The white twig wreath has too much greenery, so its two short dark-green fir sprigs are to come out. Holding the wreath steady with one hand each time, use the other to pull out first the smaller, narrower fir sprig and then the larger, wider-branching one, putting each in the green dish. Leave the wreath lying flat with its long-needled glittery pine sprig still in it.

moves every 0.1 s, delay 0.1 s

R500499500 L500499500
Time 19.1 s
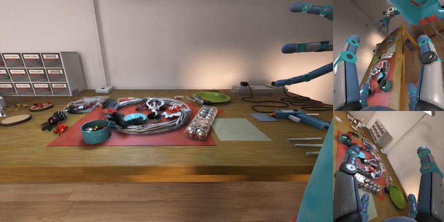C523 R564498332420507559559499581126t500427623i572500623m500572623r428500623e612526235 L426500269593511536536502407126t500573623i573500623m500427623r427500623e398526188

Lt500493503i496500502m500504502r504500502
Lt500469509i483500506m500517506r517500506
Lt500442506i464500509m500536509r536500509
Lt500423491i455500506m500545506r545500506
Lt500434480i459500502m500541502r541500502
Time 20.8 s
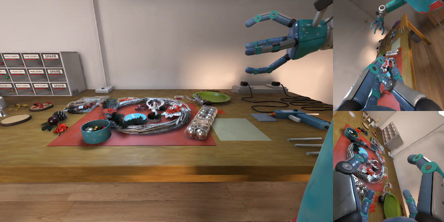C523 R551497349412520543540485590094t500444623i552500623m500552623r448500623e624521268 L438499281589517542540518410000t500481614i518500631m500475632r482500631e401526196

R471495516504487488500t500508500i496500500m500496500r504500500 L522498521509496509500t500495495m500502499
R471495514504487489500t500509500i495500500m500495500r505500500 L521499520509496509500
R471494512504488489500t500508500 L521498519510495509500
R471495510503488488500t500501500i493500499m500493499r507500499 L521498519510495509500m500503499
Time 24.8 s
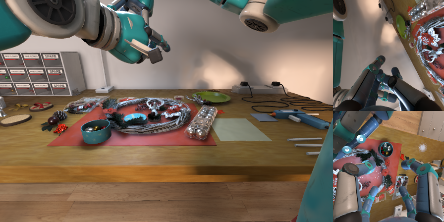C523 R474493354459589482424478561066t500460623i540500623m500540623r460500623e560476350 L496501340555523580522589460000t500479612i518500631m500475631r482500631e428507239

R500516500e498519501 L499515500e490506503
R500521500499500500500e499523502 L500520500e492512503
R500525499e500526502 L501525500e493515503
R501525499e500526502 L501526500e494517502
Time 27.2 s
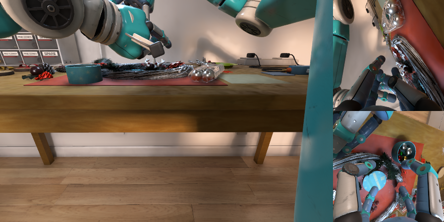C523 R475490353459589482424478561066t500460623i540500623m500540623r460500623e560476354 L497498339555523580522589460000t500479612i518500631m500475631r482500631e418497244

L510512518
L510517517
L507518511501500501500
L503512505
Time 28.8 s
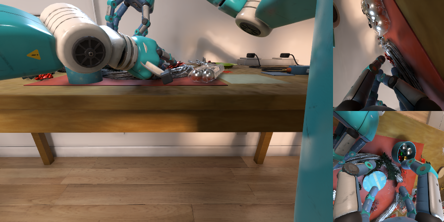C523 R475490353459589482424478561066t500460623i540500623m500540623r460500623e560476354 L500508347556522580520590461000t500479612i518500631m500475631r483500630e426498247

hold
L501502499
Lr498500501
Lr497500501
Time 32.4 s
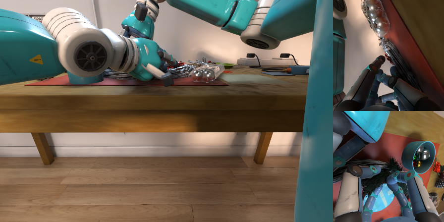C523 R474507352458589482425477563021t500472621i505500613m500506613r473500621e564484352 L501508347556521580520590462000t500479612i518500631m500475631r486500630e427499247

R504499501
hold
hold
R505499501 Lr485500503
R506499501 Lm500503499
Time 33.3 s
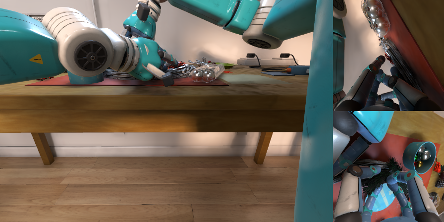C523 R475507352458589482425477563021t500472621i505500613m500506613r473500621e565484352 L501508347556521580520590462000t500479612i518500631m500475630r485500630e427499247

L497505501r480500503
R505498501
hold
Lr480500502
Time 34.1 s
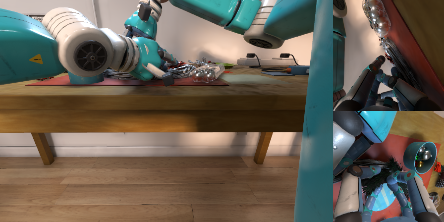C523 R476507352458589482425477563021t500472621i505500613m500506613r473500621e566483352 L501508347557520580521590462000t500479612i518500631m500475631r483500631e427498247

Lr477500502
L497506501r479500502
L496508501r478500502
L496510501
hold
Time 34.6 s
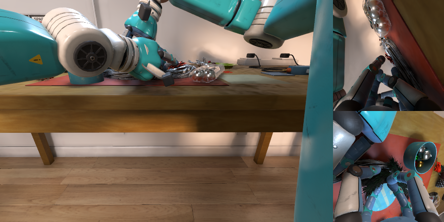C523 R476507352458589482425477563021t500472621i505500613m500506613r473500621e566483352 L501508346557520580521590463000t500479612i518500631m500475631r483500631e427499247

Rr539501473 L497511501
hold
L497512501
Lm500503499r477500502
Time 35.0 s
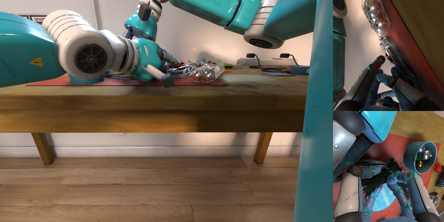C523 R476507352458589482425477563021t500472621i505500613m500506613r473500621e566484352 L501508347557519580520591464000t500479612i518500631m500475631r484500630e427499247

hold
Rr539501473 Lr476500502
Rr539501473
Rr539501473 Lm500503500
R505498501500500498500r539501473
R505498501500500496500r539501473
R506498501501500495500r539501473
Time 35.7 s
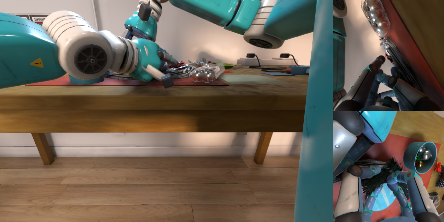C523 R476507352459589482425478563021t500472621i505500613m500506613r473500621e565483353 L501508347557519580520591464000t500479612i518500631m500475631r484500631e427499247

R507498501501500495500r539501473
Rr539502473
R507498502500501496500r539502473
Rr539502473 Lr475500501
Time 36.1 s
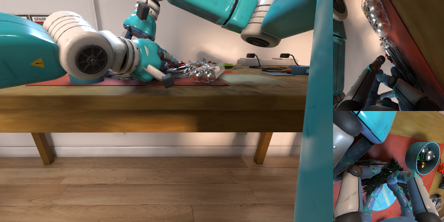C523 R476507352462591482424481562021t500472621i505500613m500506613r473500621e563483353 L502508347557519580520591464000t500479612i518500631m500475631r484500630e427499247

Rr539502473
Rr539502473 Lr474500501
Rr539502473 Lm500503499r474500501
Rr539502473 Lr474500501
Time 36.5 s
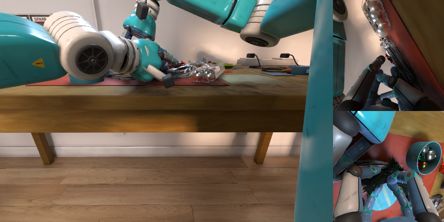C523 R476507352464591482424482563021t500472621i505500613m500506613r473500621e563482353 L502508347557519580521591464000t500479612i518500631m500475631r484500630e427499247

Rr539502473 Lr475500501
Rr539502473 Lr476500501
Rr539502473 Lm500503500r477500501
Rr539502473 Lr478500501
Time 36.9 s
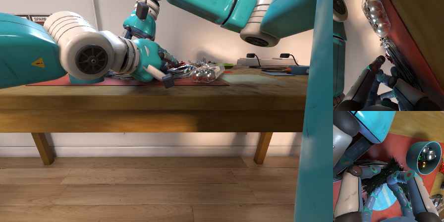C523 R476507352464591482424482563021t500472621i505500613m500506613r473500621e563482353 L502508347557519580521591464000t500479612i518500631m500475630r485500630e427499247

Rr539502473 Lr478500501
Rr539502473 Lr479500500
Rr539502473 Lr480500500
R507497502r539502473 Lr480500500
Rr539502473 Lr475500502
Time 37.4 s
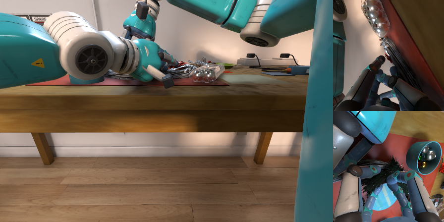C523 R476507352464591483424482563021t500472621i505500613m500506613r473500621e563482353 L502509346557520580520591463000t500479612i518500631m500474631r488500627e427499247

R507496502r539502473 Lr470500504
Rr539502473 Lr474500505
R504496502r539502473 Lr469500505
R502498502r539502473 L494512503r477500504
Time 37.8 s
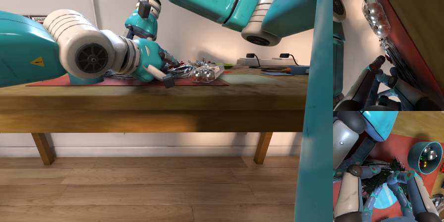C523 R478506352464592483424482563021t500472621i505500613m500506613r473500621e564482353 L502509346557520580520591463000t500479612i518500631m500474631r486500627e427499247

Rr539502473 Lm500503499r476500505
Rr539502473 Lr476500505
Rr539502473 Lr475500505
Rr539502473 Lm500503499
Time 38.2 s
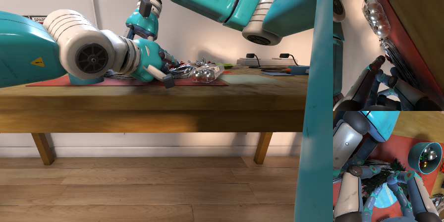C522 R478506352465592482424483563021t500472621i505500613m500506613r473500621e564482353 L502509346557520580520591463000t500479612i518500631m500475631r486500628e426499247

Rr539502473 L495512503
R500498503r539502473
R499493503r539502473 Lm500503500r473500504
R498486503r538502473
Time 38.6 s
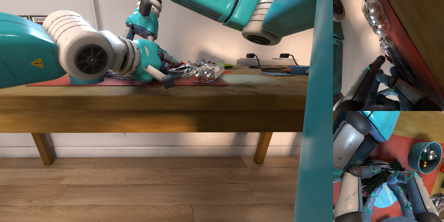C522 R478505352465592482424483563021t500471621i505500613m500506613r474500621e564481353 L501509346557520580520591463000t500479612i518500631m500475630r487500628e426499247

R501478508r538502473 Lr472500505
R506474515r538502473 Lr471500505
R513476526500501500500r538502473
R520480537501503501500r538502473 Lr471500504
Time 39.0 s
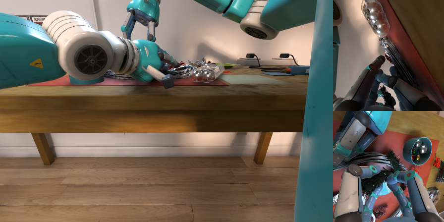C523 R481496359465592483425483563021t500471621i505500613m500506613r474500621e563476353 L501509346557520580520591463000t500479612i518500631m500475631r488500629e426500247

R525485544502507502500r538502473 Lr468500503
R527489546503511502500r538502473 Lr465500503
R529492546504514503500r538502473 Lr467500503
R531494544504516504500r538502473 Lr467500503
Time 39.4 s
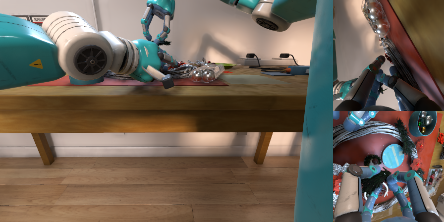C523 R492490378459591493435477573021t500471621i505500613m500506613r474500621e571472352 L501509346557520580520591463000t500479612i518500631m500475631r488500629e426500247

R531495541504517505500r538502473 Lr466500503
R530496538504517504500r538502473 Lr465500503
R530498535505518504500r538502473 Lr464500502
R529499534505518504500r538502473 Lr463500502
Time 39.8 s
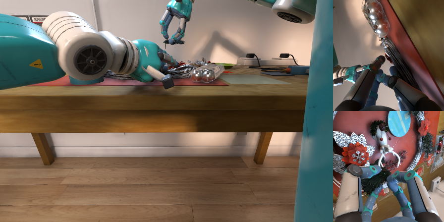C523 R505488395454588510458468585021t500471621i505500613m500506613r474500621e581469348 L501509346557520580520591463000t500479612i518500631m500475631r487500629e426500247

R529500531504518504500r538502473
R530500530504518505500r538502473
R531501529505518504500r538502473 L495512504
R531501529505518504500r538502473 Lm500503499
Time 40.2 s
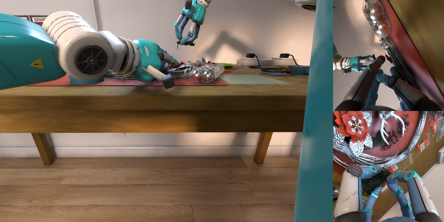C522 R518488408453584529485460591021t500471621i505500613m500506613r474500621e590465343 L502509346557520580520591463000t500479612i518500631m500475631r486500629e426500247

R531502528504517504500r538502473 Lr465500503
R533503527504517504500r538502473 Lt500498498r466500503
R535504527505518504500r538502473
R537505528505518505500r538502473 Lr467500503
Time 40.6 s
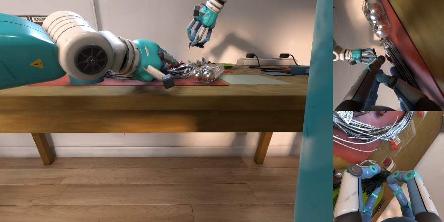C522 R532489420458578546511454588021t500471621i505500613m500506613r474500621e596458338 L502509346557520580520591463000t500479611i518500631m500475630r486500629e426500247

R540506528504518505500r538502473 Lm500503500r468500503
R542507528504517504500r538502473
R543509528504516503500r538502473e499489497 Lt500498498r469500504
R543513527503514503500r538502473e501502500
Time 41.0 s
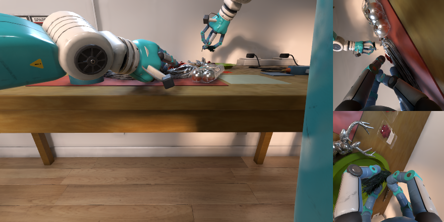C522 R551492432467573560536450579021t500471621i505500613m500506613r474500621e597451334 L501509346557520580520591463000t500479612i518500631m500475631r487500628e426500247

R539515524503511503500r538502473e503515504 Lr470500504
R533518520502508502500r538502473e504523505 Lt500499498r471500504
R523519516r538502473 Lt500498498r469500503
R512517511r538502473 Lt500498498r468500503
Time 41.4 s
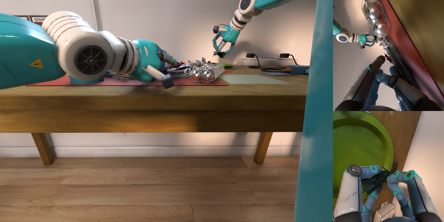C522 R565498441472569567547449572021t500471621i505500613m500506613r474500621e598460336 L501509346557520580520591463000t500479611i518500631m500475631r488500629e426500247

R505512505r538502473
Rr538502473 Lr468500504
R500500501r538502473
Rr538502473 Lr469500504
Rr538502473
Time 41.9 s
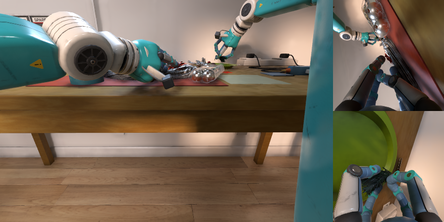C522 R566502443472569567547449572021t500471621i505500613m500506613r474500621e598463337 L501509346557520580520591463000t500479612i518500631m500475631r488500629e426500247

Rr538502473 Lr468500503
R499501502r538502473 Lr467500503
R499502503r538502473 Lr466500503
R499502502r538502473 Lr465500502
Rr538502473 Lr464500502
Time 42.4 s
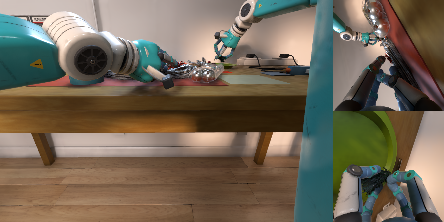C522 R566502443472569566547449572021t500471621i505500613m500506613r474500621e598464338 L501509346557520580520591463000t500479612i518500631m500475631r487500629e426500247

Rr538502473 Lr463500502
Rr538502473 Lr463500502
Rr538502473 Lr462500501
Rr538502473
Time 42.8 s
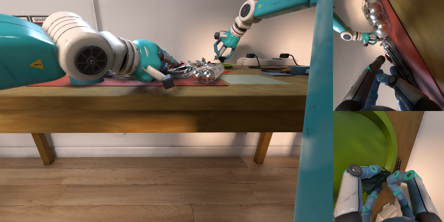C522 R566502443472569567547449572021t500471621i505500613m500506613r474500621e598464338 L501509346557520580520591463000t500479612i518500631m500475631r487500630e426500247

Rr538502473 Lr462500502
Rr538502473 Lr460500502
Rr538502473 Lr460500502
R501504502r538502473 Lr462500502
R502511503r538502473
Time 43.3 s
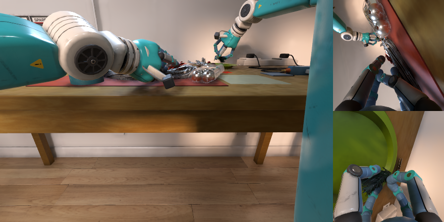C522 R566502443472569567547449572021t500471621i505500613m500506613r474500621e598464338 L502509346557520580520591463000t500479612i518500631m500475631r485500629e426500247

R502516503r538502473 Lr463500502
R501515503r538502473 Lr465500502
R500510502t500517494i493500495m500492495r524501489 Lr465500502
Rt500502500i499500500m500499500r503500500 Lr466500502
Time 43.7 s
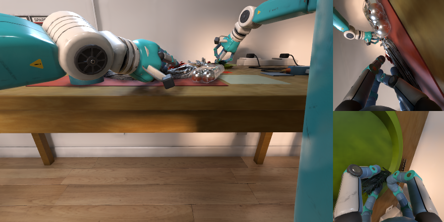C522 R567507444472569567547449572021t500471621i505500613m500506613r474500621e598468338 L502509346557519580520591463000t500479612i518500631m500475631r485500629e426500247

Rt500499500i501500500m500501500r499500500
Rt500498499i502500500m500502500r498500499
Rt500497500i503500500m500503500r498500500
Rt500493500i512500503m500512503r495500500
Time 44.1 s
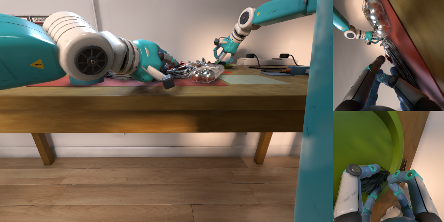C522 R567508444472569567547449572027t500469621i507500614m500509614r470500622e598468338 L502509346557520580520591463000t500479612i518500631m500475631r486500629e426500247

Rt500487502i524500508m500523507r489500501 Lr466500503
Rt500486501i526500508m500524507r488500501 Lr467500503
Rt500494501i521500506m500519505r493500501
Rt500500501i513500502m500512502r499500500 Lr468500503
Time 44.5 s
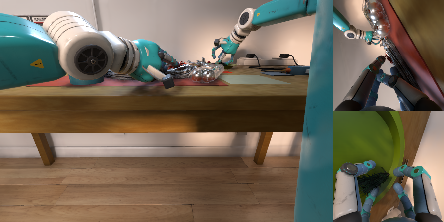C522 R567508444472569567547449572055t500458623i526500621m500527620r461500623e598468338 L502509346557520580520591463000t500479612i518500631m500475631r486500629e426500247

Ri507500501m500507501 Lr469500503
Rt500502500r502500500
Rt500501500 Lr470500504
R500501501i501500500
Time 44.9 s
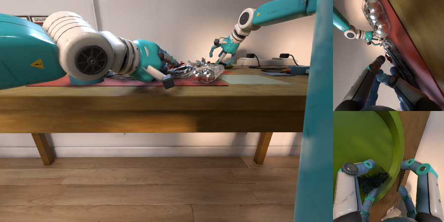C522 R567508444472569566547449572067t500459623i539500623m500539623r460500623e598468338 L501509346557520580520591463000t500479612i518500631m500475631r486500629e426500247

R499497500t500502500 Lr471500504
R495489499i501500500 Lr472500503
R487481496t500501500
R476477492
R465478488 Lr470500504
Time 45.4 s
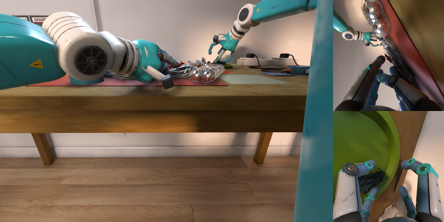C523 R563502442472569567547449572065t500460623i539500623m500539623r460500623e598462337 L501509346557520580520591463000t500479612i518500631m500475631r488500628e426500247

R458482486499498499500 Lr471500504
R454485484498497499500
R453488482497496499500 Lr472500504
R453490480498495499500 Lr473500504
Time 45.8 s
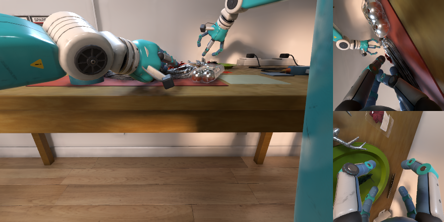C522 R544495435471571564544450575065t500460623i540500623m500539623r460500623e595461339 L501509346557520580520591463000t500479612i518500631m500475631r487500629e426500247

R454491478498494499500
R455493476497494498500
R455494474497494498500
R457494472497494498500 L496510503
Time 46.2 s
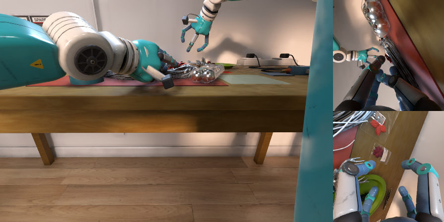C523 R524491424468574559536452580065t500460623i540500623m500539623r460500623e590464343 L501509346557520580520591463000t500479612i518500631m500475631r488500629e426500247

R459495470496493498500 L496506502r471500504
R460496469496492498500 L495502503
R461497467497493498500 L493499504498497500500
R463497464497493498500 L493499503498495500500
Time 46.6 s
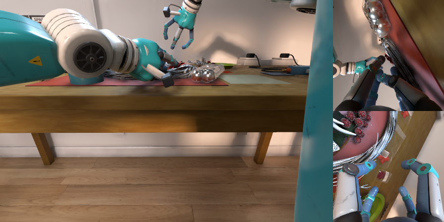C523 R506490410465578552526455585065t500460623i540500623m500539623r460500623e583468347 L501508347556521580520590462000t500479612i518500631m500475631r480500631e426499247

R465497461496493498500 L495499501498494500500r480500501
R467498460496493498500 L495499501498495499500r482500499
R469498459497493498500 L495500501499495499500r489500499
R470499457497494498500 L494501502499495500500r493500500
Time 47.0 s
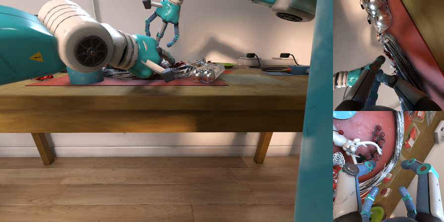C523 R491489393463582544515458590065t500460623i540500623m500539623r460500623e575470350 L499507347551522583524590462000t500479612i518500631m500475631r463500633e428503246

R472500455497494499500 L495501501499496499500r498500500
R474501454498495499500 L496501501r498500500
R477502454498496499500 Lr499500500
R479502454498496499500 L498501500r501500500
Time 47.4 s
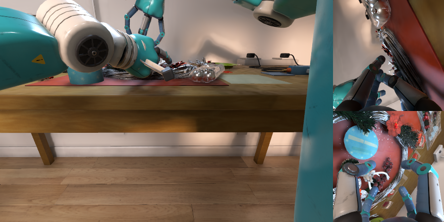C523 R479490373461584538507461592065t500460623i540500623m500539623r460500623e565472353 L497507348548522585526589463000t500479612i518500631m500475631r466500633e429504245

R481503456 Lr502500500
R483505461 Lr504500500
R487507470499499500500 Lr506500500
R492506482 Lr508500499
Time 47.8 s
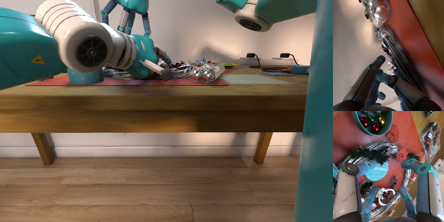C523 R471492356461585536504462593065t500460623i540500623m500539623r460500623e555474354 L497507348547522585526589463000t500479612i518500631m500475631r469500633e428504245

R497502492 Lr508500499
R499499497500500500500 Lr507500499
R500499499 Lr508500499
hold
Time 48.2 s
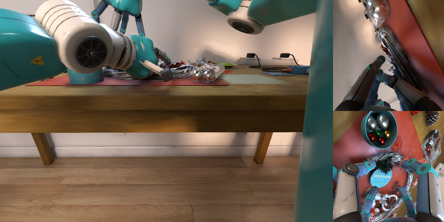C523 R469493352461585535504463593065t500460623i540500623m500539623r460500623e554474354 L497508348547522585526589463000t500479612i518500631m500475631r478500632e428504245

R501499500 Lr504500499
Lr499500500
R501497499
Lr499500500
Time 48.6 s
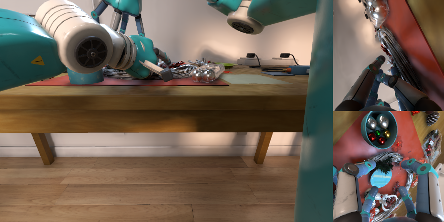C523 R470493353461585535504463593065t500460623i540500623m500539623r460500623e554474354 L497508348547522585526589463000t500479611i518500631m500475631r482500631e428504245

R501498499
hold
R501499499
hold
L499500501
L498502503
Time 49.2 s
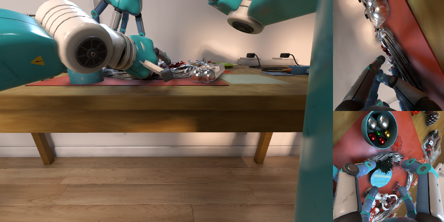C523 R470493352461585535504463593065t500460623i540500623m500539623r460500623e554474354 L497508348547522585526589463000t500479611i518500631m500475631r482500631e428504245

L498505503
L499507501
L500509500
L501511500r496500501
